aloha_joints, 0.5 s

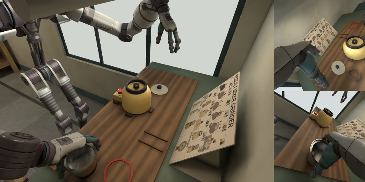R joints 104 62 -107 85 128 -55 -75, 688 -374 85, 0 0 -100, 17 99 0, 119, tips 21 -9 153, 30 146 144, 6 132 154. L joints 62 41 -17 102 59 -94 -1, 739 305 291, -1 0 -100, -87 49 1, 119, tips 22 14 152, 33 -128 154, 9 -130 154. Torso joints 519. Base. Camera 1026 -507 629, -40 67 -62, 87 50 -2
[1.090, 0.713, -0.298, 1.788, 1.033, -1.636, -0.015, 1.00, 0.022, 0.014, 0.152, 0.033, -0.128, 0.154, 0.009, -0.130, 0.154, 1.820, 1.088, -1.866, 1.483, 2.239, -0.965, -1.317, 1.00, 0.021, -0.009, 0.153, 0.030, 0.146, 0.144, 0.006, 0.132, 0.154, 0.519, 0.000, 0.000, 0.000]

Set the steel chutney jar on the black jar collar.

[1.090, 0.712, -0.299, 1.788, 1.032, -1.636, -0.015, 1.00, 0.021, 0.014, 0.152, 0.034, -0.130, 0.154, 0.009, -0.131, 0.154, 1.819, 1.087, -1.865, 1.482, 2.240, -0.965, -1.318, 0.80, 0.024, 0.045, 0.154, 0.029, 0.105, 0.154, 0.006, 0.108, 0.155, 0.519, 0.000, 0.000, 0.000]
